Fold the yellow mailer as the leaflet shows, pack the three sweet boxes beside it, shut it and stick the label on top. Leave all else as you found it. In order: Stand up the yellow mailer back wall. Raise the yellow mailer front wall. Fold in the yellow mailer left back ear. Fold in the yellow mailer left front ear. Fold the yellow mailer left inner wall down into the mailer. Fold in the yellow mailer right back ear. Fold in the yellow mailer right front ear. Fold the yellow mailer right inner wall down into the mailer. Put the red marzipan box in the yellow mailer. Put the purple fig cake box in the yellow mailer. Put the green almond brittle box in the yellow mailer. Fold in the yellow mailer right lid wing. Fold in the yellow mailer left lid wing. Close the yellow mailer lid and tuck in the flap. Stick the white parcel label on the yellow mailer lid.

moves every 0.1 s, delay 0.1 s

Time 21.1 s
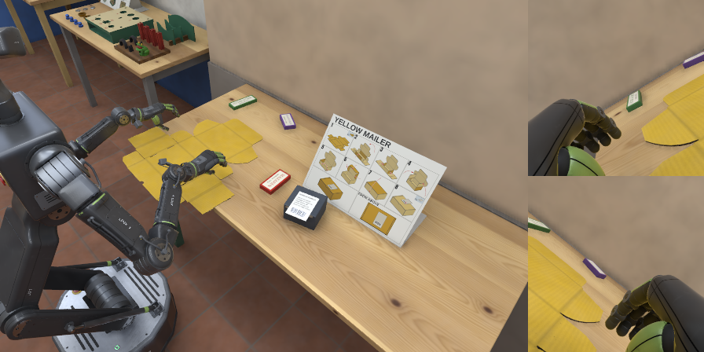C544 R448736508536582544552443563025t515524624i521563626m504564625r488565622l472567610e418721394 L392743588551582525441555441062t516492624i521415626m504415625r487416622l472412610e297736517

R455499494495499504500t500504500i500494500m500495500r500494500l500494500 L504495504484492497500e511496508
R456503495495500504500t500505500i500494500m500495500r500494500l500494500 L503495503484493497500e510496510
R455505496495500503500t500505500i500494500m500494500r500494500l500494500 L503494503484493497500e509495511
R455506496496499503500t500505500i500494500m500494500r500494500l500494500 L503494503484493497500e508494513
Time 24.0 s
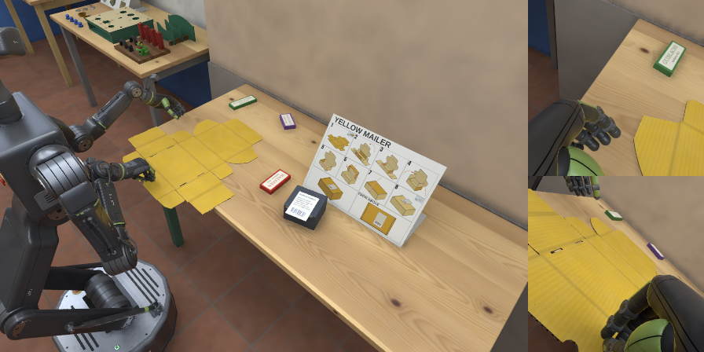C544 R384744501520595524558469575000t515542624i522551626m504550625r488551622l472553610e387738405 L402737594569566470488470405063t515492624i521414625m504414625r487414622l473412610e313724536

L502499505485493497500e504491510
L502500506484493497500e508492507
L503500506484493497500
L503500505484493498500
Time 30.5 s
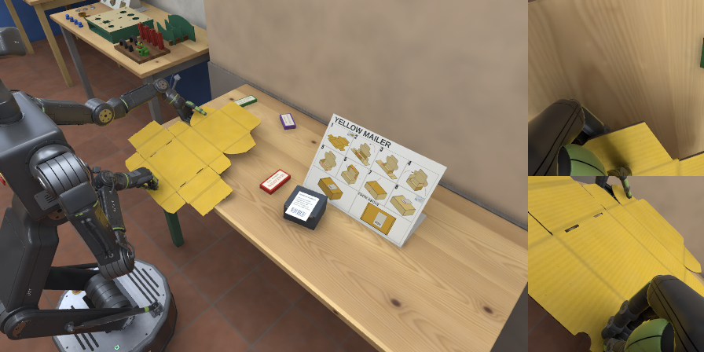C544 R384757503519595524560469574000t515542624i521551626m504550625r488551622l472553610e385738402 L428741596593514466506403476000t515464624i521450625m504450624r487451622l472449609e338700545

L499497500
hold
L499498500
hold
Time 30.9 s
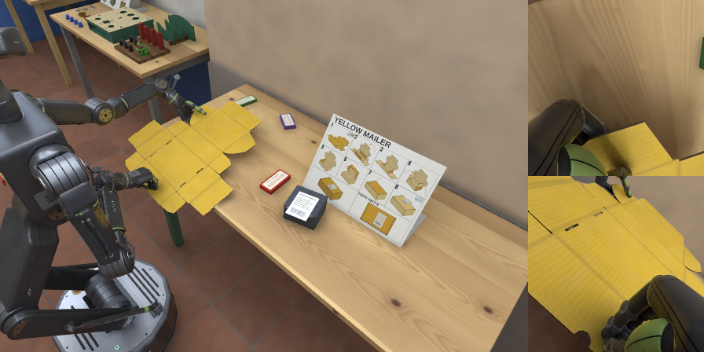C544 R384757503519595524560469574000t515542624i522551626m504550625r488551622l472553610e385738402 L428740596593514466506403476000t515464624i521450625m504450624r487451622l472449609e338699545

hold
L500498499
hold
R500496500501500499500 Lr501504498
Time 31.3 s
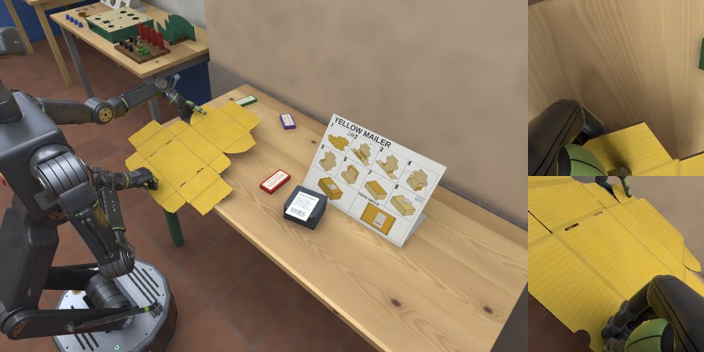C544 R384757503519595524560469574000t515542624i522551626m504550625r488551622l472553610e385738402 L428740597593514466506403476000t515464624i521450625m504450624r487451622l472449609e338699546

R501479504506500495500e502500504
R502462509510500492500e503500509 L499499499500501500500
R506460517512500490500t500502499e503501515 L499500499502502499500
R510466525513500490500e505501520 L499500500503503498500
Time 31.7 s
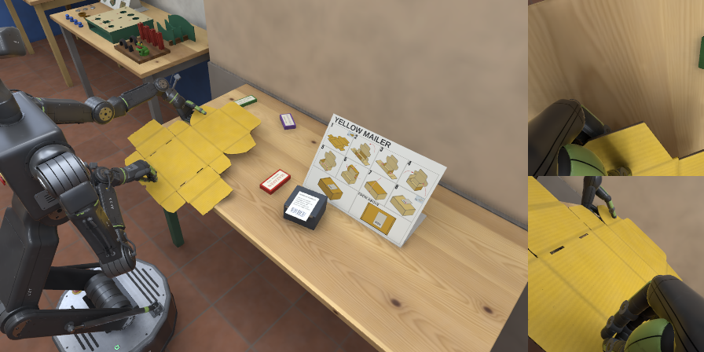C544 R385746506527590533557457570000t515542624i522551626m504550625r488551622l472553610e386738404 L428740597593514466506403475000t515464624i521450625m504450624r487451622l472449609e339698546

R514479534513500490500e508500523 L499502500504503497500
R518492539512500490500e509499523 L500501500505504496500
R519499541513500490500e509498523 L500502499505504496500
R518504539513500490500e508498522 L500500500504503496500
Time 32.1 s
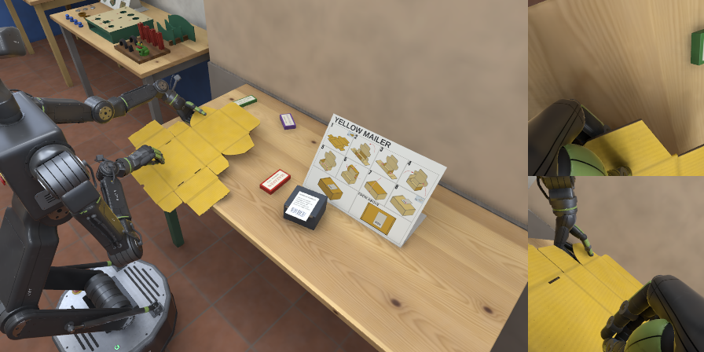C544 R392738523540577549548437560000t514542624i522551626m504550625r488551622l472553610e389738413 L428742597592512462499405469000t515464624i521450625m504450624r487452622l472449609e338698546

R513517532513500490500e503498516 L499500499503502498500
R506530522512500491500e499499511 Li499509496r500501500l501501500
R501534510508499494500
R500531502 L499497498501501500500
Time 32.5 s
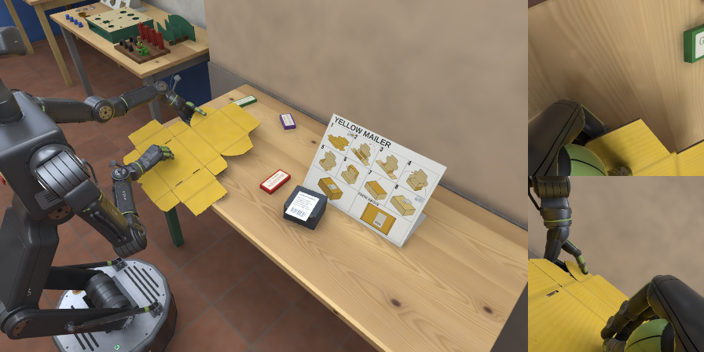C544 R397747536550561561539421548000t514542624i522551626m504550625r488551622l472553610e390737421 L428742597591511460496406466000t516464624i522450625m504450624r487452622l473450609e338697547

R500520498t501503499i499496498m500498499 L497491496504504497500i498508497r501503499
R501514499t502503499i499491497m500495498 L495486495508506494500
Rt502499500i499488496m500492497r500496500l500495500 L493486494510507493500
Rt502496502i499489497m500492498 L493485493510507493500t500488496i500507497r501506497l501503499
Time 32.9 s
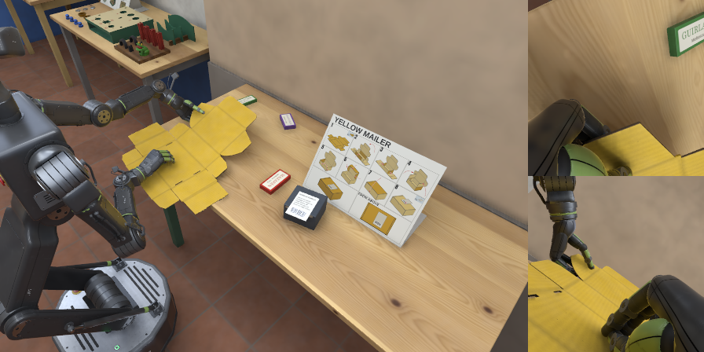C544 R397751536551559563537419546000t514551620i522554627m504554627r488551622l472553610e390737421 L426738596589509456488410458000t516464624i520450625m504449624r487450623l472448610e337701545

R502510499t502497502 L492485493510508494500
Rt502497502r500498499 L492484493510508494500
Rr500497499 L492485492511507494500t499488496m500503499l503504498
L491486491511507494500
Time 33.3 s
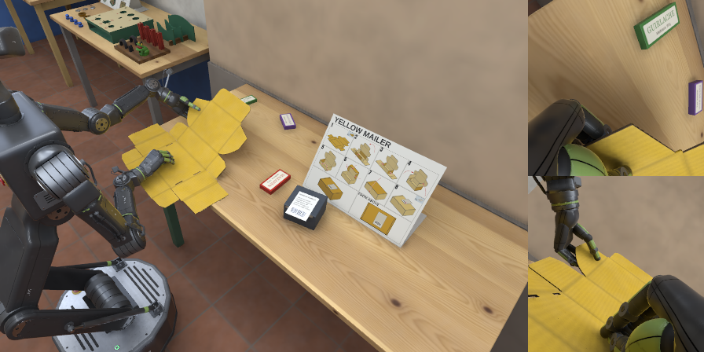C544 R397751536550559563537419546000t513550621i523553626m503553627r487548622l472548610e390737421 L423731593585509448473421444000t516463624i522451625m504449624r486450623l472448610e332710542

L490486490511507494500
Rr501498499 L490486491511506495500e485512498
Ri498491497 L490486490512506495500e481511502
L490486490512507495500e480509503
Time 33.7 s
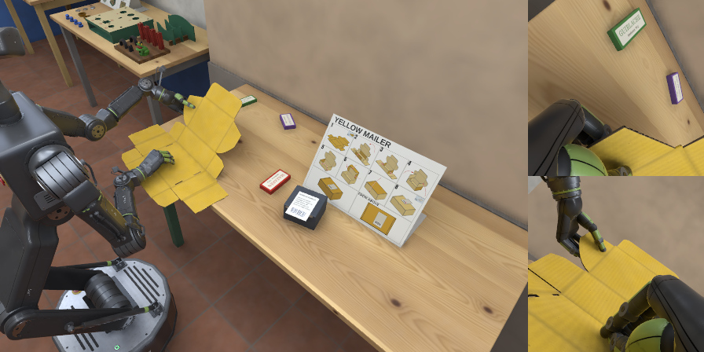C544 R397751536550559563537419546000t513550621i523552626m503552627r487548622l472548610e390737421 L419726590581511443463433435000t516464624i522451625m504449625r486450623l473449610e328714540

L488487488513507494500r502507496l502502499e479510502
L486488485515507494500e479512497
L484488484516506494500
L484489484515506494500
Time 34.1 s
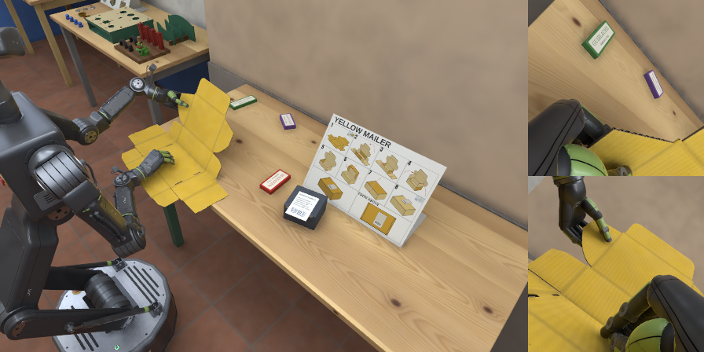C544 R397751536550559563537419546000t513550621i523552626m503552627r487548622l472548610e390737421 L413720586577516439452453426000t516463624i522450625m504449625r487450623l473449609e319719540

L484490484515506494500
L486490485514506494500t498489496m501503498l500501499
L492494490509504497500
hold
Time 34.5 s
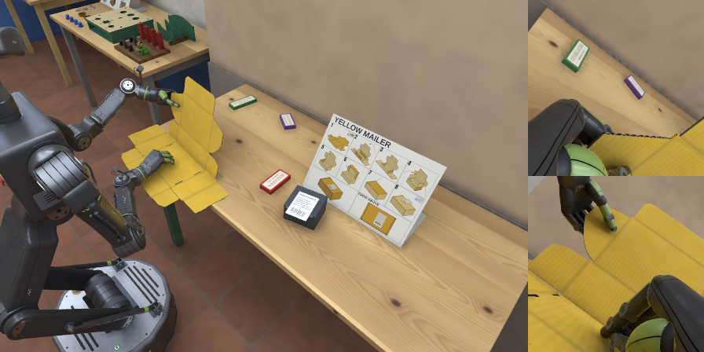C544 R397751536550559563537419546000t513550621i523552626m503552627r487548622l472548610e390737421 L407716580574522437442474423000t515463624i522450625m504449625r487450623l473449609e312724537

hold
hold
R502508498 L496498496505502498500
R501508497 L490496494510504497500l500499500
L487496493512504496500
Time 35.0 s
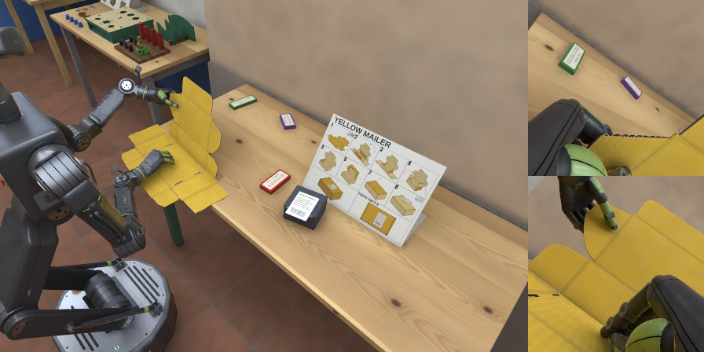C544 R397751536550559563537419546000t513550621i522552626m503552627r487548622l472548610e390737421 L406715579574524437440478423000t515464624i522451625m504450624r487450623l473449609e310725536

L486496493512504496500
L486496494512504496500
L485497494513504496500
L482499491513502493500
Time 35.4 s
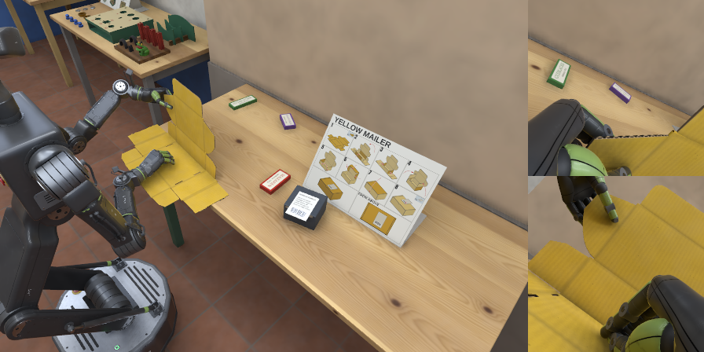C544 R397751536550559563537419546000t514550621i523552626m503552627r487548622l472548610e390737421 L401714576571531437435496424000t515464624i522451625m505450624r487451622l473448609e305727535

L478501487512501489500
L477502485512500488500
L477503485512500488500
L479505487510500489500t500488496
